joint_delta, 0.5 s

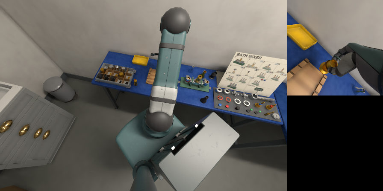R joints 48 43 105 -5 0, 470 -427 143, 0 -1 -100, 68 -73 0, 24, tips 15 26 124, 21 65 125, 4 64 125. Torso joints 703. Base. Head -38 62. Camera -9 133 856, 37 -29 -88, -62 -79 0

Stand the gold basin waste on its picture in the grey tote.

R379475553472503485t501515496i499490497m500494498 B500500500 E499500
